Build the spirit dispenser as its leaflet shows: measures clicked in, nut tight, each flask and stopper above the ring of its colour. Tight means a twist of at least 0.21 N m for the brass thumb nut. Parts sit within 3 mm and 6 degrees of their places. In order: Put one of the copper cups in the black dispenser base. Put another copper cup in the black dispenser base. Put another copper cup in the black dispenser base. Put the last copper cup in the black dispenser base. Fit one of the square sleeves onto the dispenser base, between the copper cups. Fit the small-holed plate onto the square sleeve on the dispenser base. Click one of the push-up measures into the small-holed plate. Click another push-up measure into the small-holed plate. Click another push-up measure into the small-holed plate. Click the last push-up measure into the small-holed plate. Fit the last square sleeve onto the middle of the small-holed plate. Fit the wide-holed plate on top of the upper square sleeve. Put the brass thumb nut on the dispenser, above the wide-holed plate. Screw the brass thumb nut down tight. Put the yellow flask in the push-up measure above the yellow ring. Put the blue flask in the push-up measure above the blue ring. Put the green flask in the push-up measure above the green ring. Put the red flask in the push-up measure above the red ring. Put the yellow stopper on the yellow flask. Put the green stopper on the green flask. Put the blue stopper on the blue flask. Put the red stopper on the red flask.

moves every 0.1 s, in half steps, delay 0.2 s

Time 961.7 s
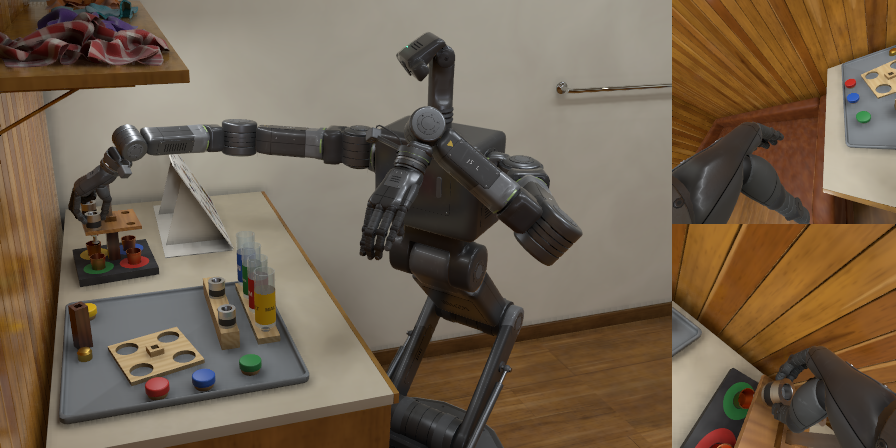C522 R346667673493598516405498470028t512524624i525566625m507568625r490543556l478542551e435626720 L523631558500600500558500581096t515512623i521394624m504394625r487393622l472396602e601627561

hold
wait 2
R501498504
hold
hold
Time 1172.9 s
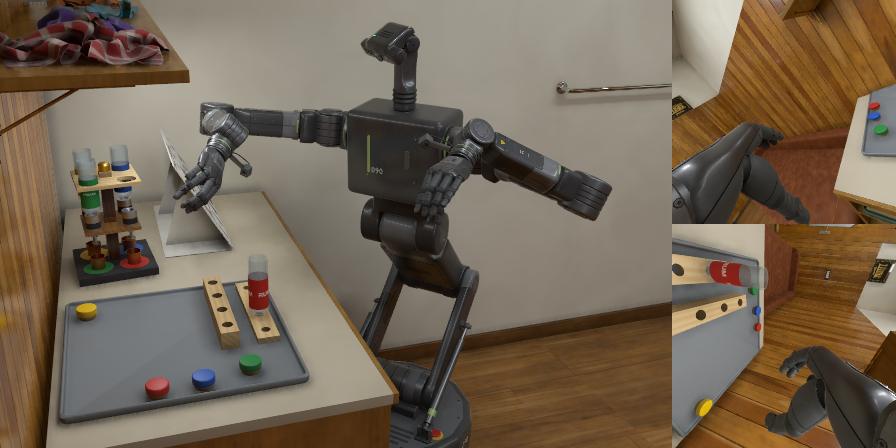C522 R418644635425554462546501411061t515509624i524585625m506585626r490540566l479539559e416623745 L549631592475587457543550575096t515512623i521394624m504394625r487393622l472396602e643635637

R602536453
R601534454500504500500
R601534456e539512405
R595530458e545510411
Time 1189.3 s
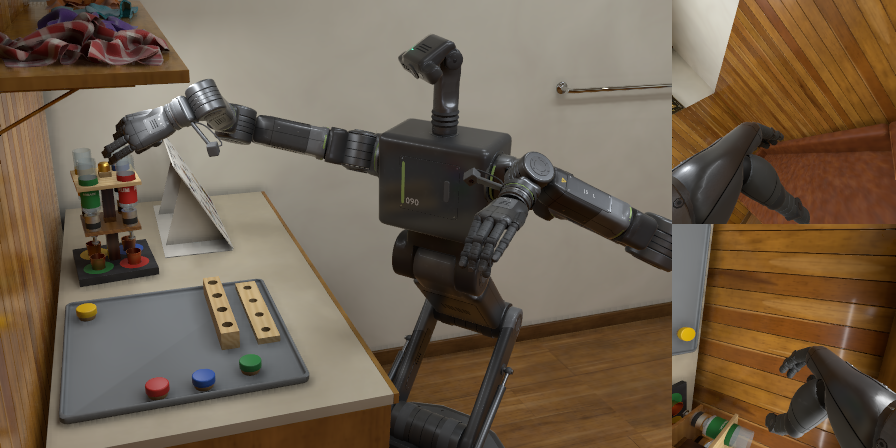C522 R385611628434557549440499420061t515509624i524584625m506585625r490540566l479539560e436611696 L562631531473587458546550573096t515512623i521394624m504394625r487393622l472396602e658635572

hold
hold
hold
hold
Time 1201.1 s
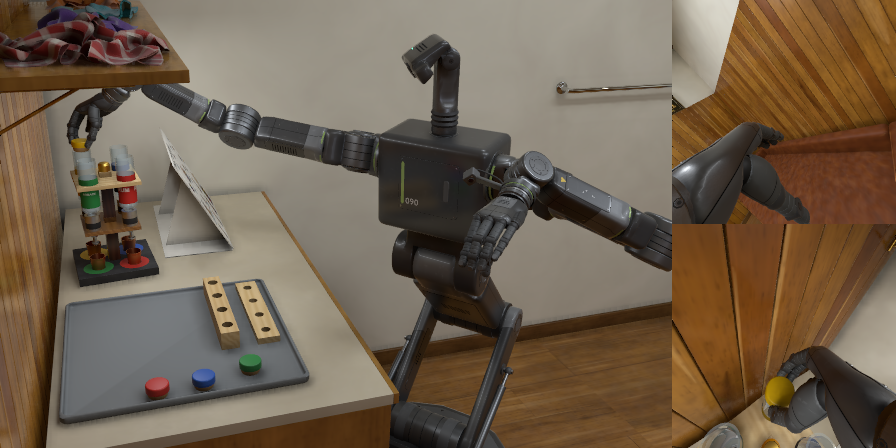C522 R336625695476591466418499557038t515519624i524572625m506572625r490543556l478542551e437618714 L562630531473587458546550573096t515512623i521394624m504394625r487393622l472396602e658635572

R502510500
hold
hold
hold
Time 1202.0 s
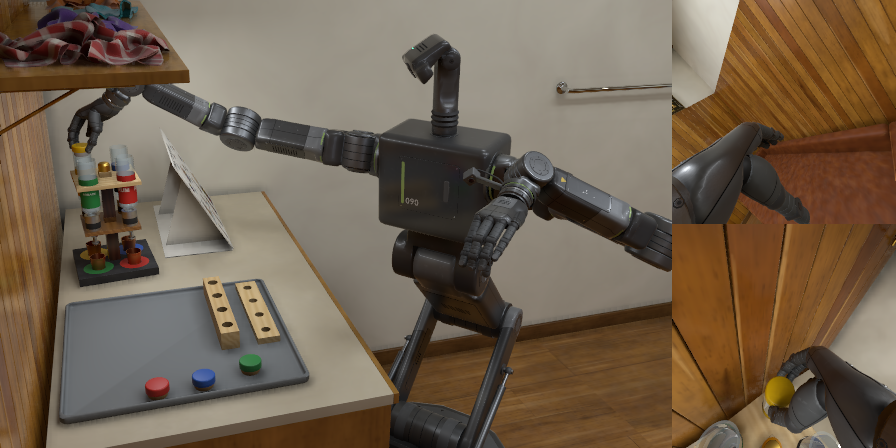C522 R336627695476591466418499557038t515519624i524572625m506572625r490543556l478542551e437620715 L562630531473587458546550573096t515512623i521394624m504394625r487393622l472396602e658635572

R502496500t500499500i500502500m500502500
Rt500498500i500502500m500502500
Rt500495500i500507500m500506500r500499501l500499501
Rt500491500i500511500m500510500r500499502l500500503
Rt500493500i500509500r500498506l500499503
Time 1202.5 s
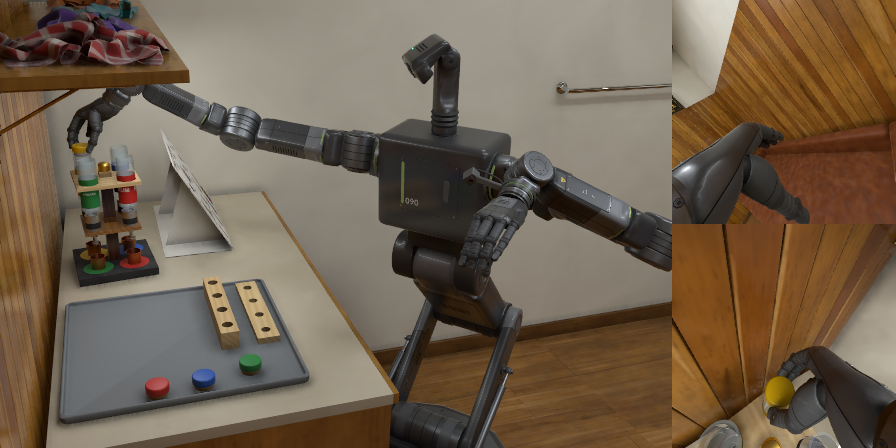C522 R336627695476591465417500556043t515516625i524574625m506575625r490543556l478542551e437620715 L562630531473587458546550573096t515512623i521394624m504394625r487393622l472396602e658635572

Rt500496500r500499504l501498506
Rt500499500r500499506
R504482497r500499505l500500503e501486496
R507456493502498500500r500499503l500500502e502470484
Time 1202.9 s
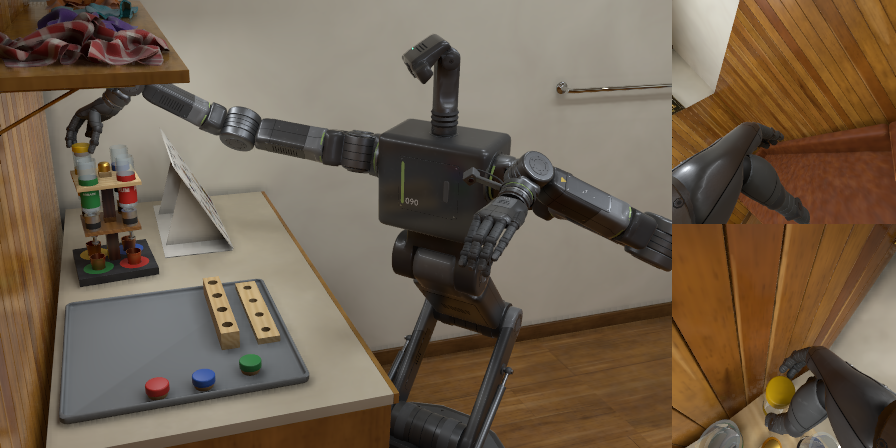C522 R336627695476591465417500556061t515509625i524585625m506584625r490541561l478540555e437620715 L562630531473587458546550573096t515512623i521394624m504394625r487393622l472396602e658635572

R524442473502496500500r500500502
R547450444502492500500
R565470418502490500500
R572488408500488498500
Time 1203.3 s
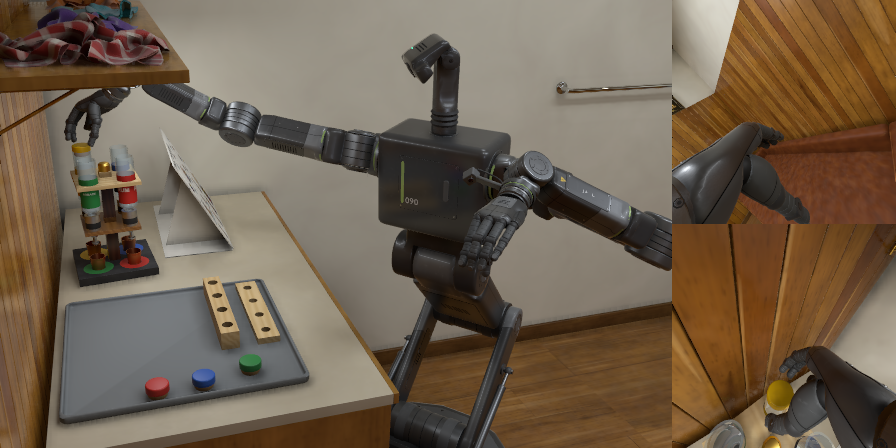C522 R338620693477591465417500555061t515508625i524585625m506585625r490540565l478539559e437616714 L562630531473587458546550573096t515512623i521394624m504394625r487393622l472396602e658635572

R574502407500488498500
R575512405500488498500
R574520407502486498500
R574528409502486498500
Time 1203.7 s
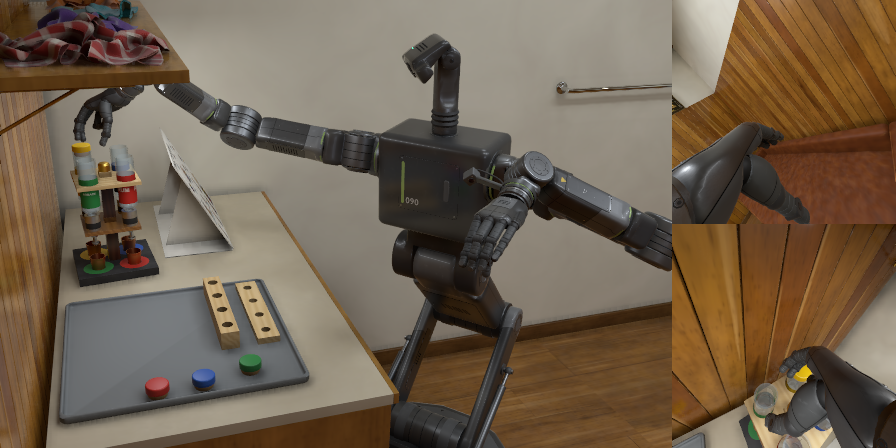C522 R351617676479591465413499549062t515508625i524585625m506585625r490540566l478539559e437619716 L562630531474587458546550573096t515512623i521394624m504394625r487393622l472396602e658635572

R574534409500486498500e498510504
R572540410500486498500
R570542412500484498500
R571548414502484496500
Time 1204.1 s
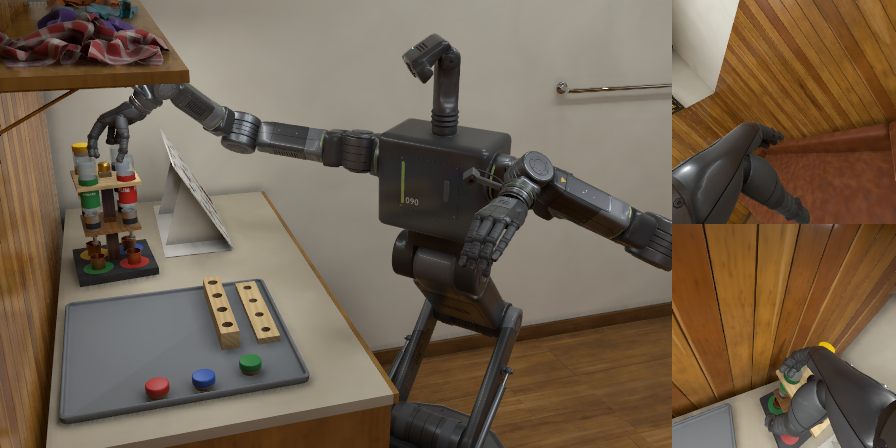C522 R366623657482592464409499541062t515508625i524585625m506585625r490540566l478539559e437623717 L562630531474587458546550573096t515512623i521394624m504394625r487393622l472396602e658635572

R569548416502484498500
R569552418502486498500
R569554420500486498500
R570556422500486498500e495510473
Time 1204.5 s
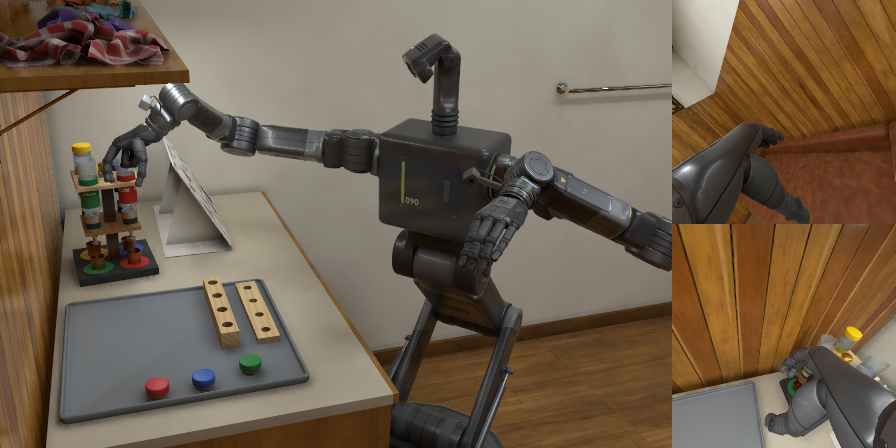C522 R380632640487592464405499532062t515508625i524585625m506585625r490540566l478539559e436625714 L562630531473587458546550573096t515512623i521394624m504394625r487393622l472396602e658635572

R570558424502486498500e496510471
R570558424502486500500
R570560424502486500500
R570558426500486500500
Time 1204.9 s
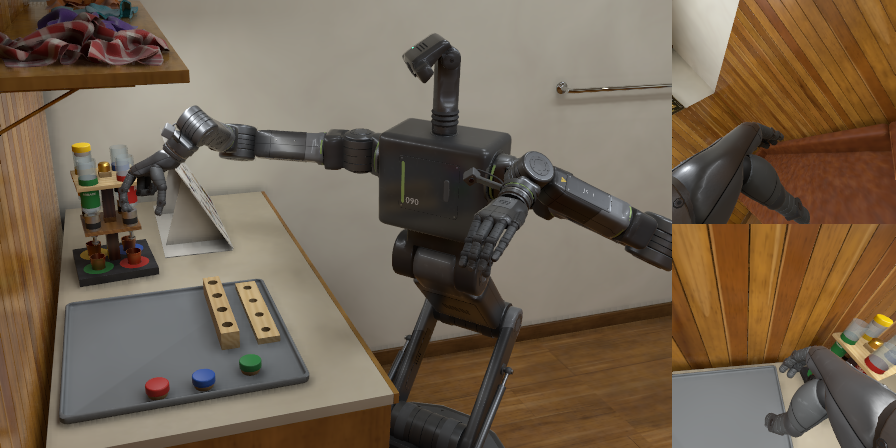C522 R394644624491593464403499523062t515508625i524585625m506585625r490540566l478539559e435628709 L562630531473587458546550573096t515512623i521394624m504394625r487393622l472396602e658635572

R572558428500486498500
R574558429502488498500
R576558429502488498500e502518440
R576558429502488500500e506520438
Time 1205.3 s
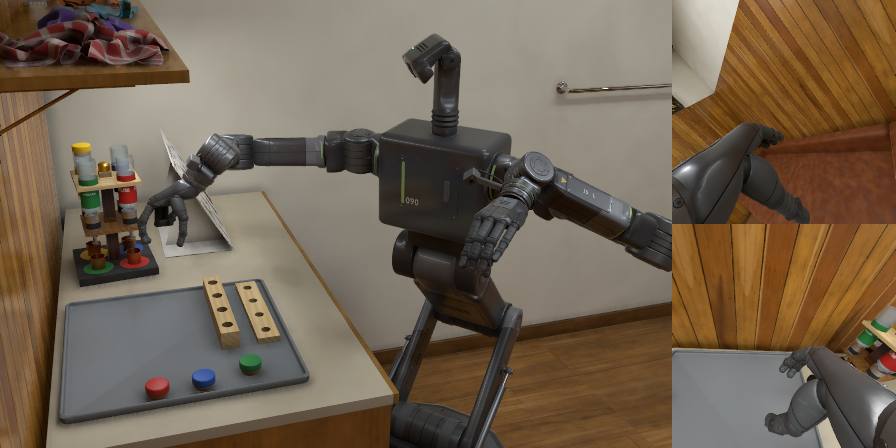C522 R408656609495593464401499513062t515508625i524585625m506585625r490540566l478539559e434632700 L562631531473587458546550573096t515512623i521394624m504394625r487393622l472396602e658635572

R575556431500490500500e508520438
R578556429500490500500
R577554431500490500500
R577550431500492500500
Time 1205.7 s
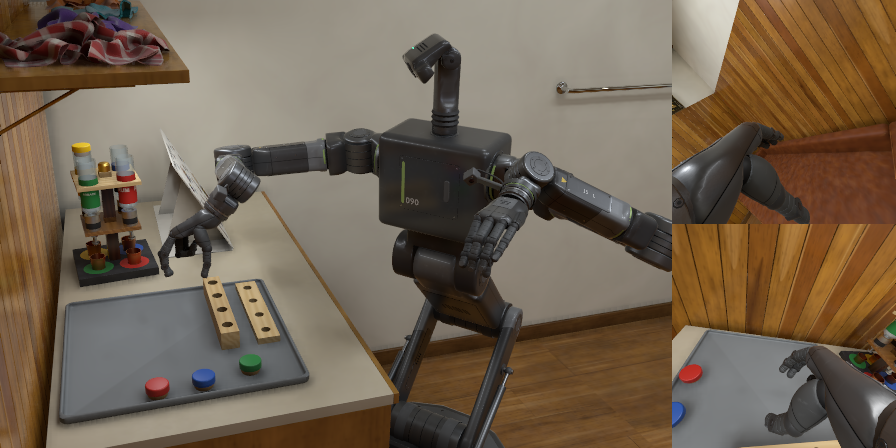C522 R423668594498594465400500505062t515508625i524585625m506585625r490540566l478539559e436636687 L562630531473587458546550573096t515512623i521394624m504394625r487393622l472396602e658635572

R579552431502492500500
R581552430502494500500e534526420
R581550432500494500500e538522422
R579546435e542522427
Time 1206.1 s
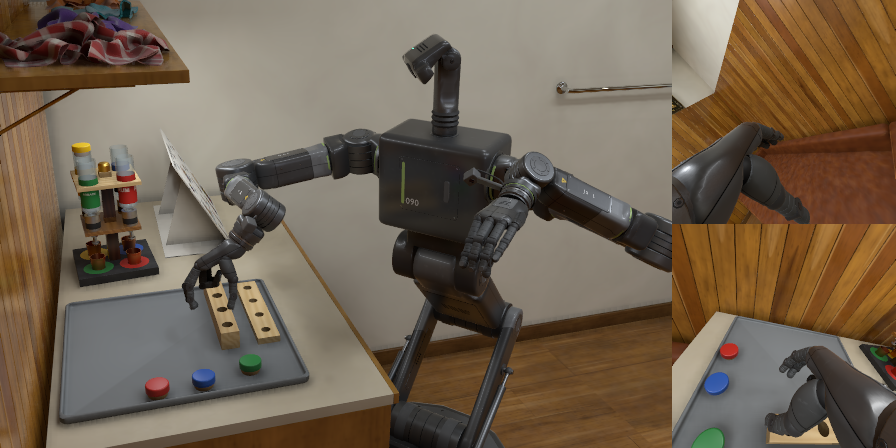C522 R441681578500594466400500499062t515508625i524585625m506585625r490540566l478539559e442644668 L562631531473587458546549574096t515512623i521394624m504394625r487393622l472396602e658635572

R565540448500496500500
R547530462
R527518479
R511510493
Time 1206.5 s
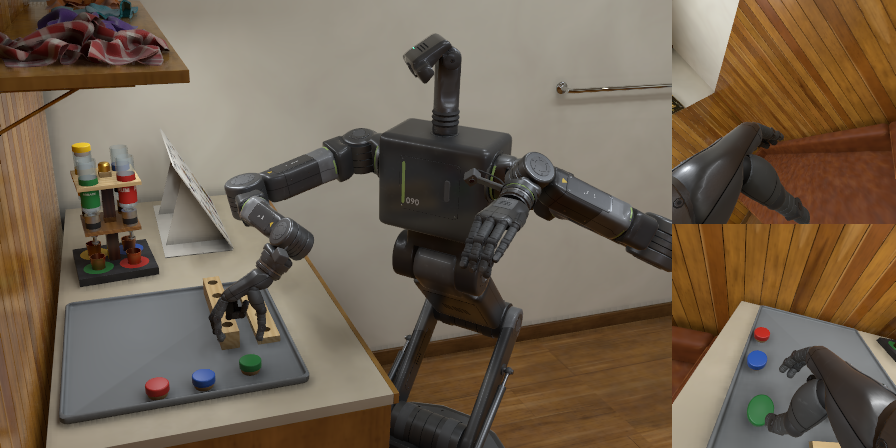C522 R454689567501594466400500496062t515508625i524585625m506585625r490540566l478539559e448647657 L562631530473587458546549574096t515512623i521394624m504394625r487393622l472396602e658635572

hold
hold
hold
hold
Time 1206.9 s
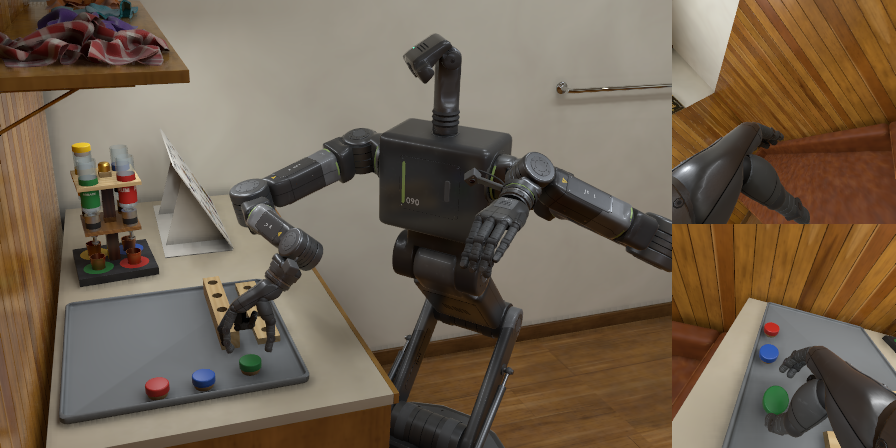C522 R457692563501594466400500496062t515508625i524585625m506585625r490540566l478539559e451649653 L562631530473587458546549574096t515512623i521394624m504394625r487393622l472396602e658635572

hold
hold
R497500506
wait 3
R499512504t500501500i500499500m500499500
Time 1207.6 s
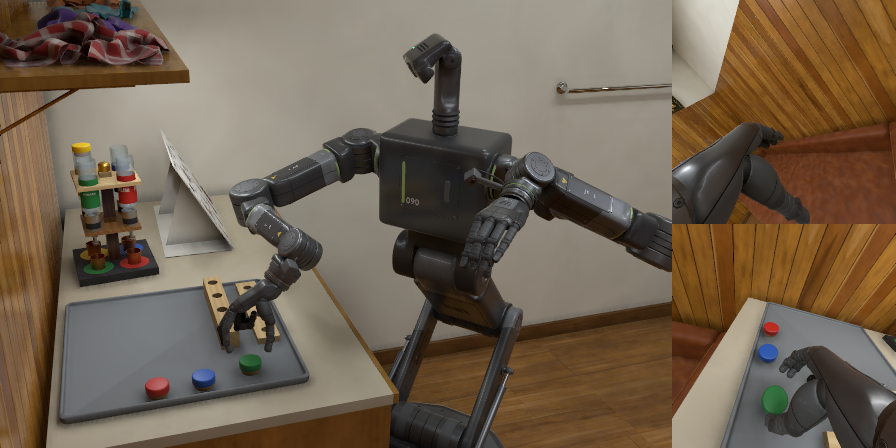C522 R457693564501594466400500496062t515508625i524585625m506585625r490540566l478539559e450649654 L562631530473587458546550574096t515512623i521394624m504394625r487393622l472396602e658635572

R499526504t500507500i499497500m500497500r500500499
R499534504t500502500i500498500m500499500r500500501
R500530502t500507500i500496500m500496500r500500499
R502526502t500498500i500501500m500501500r500500501
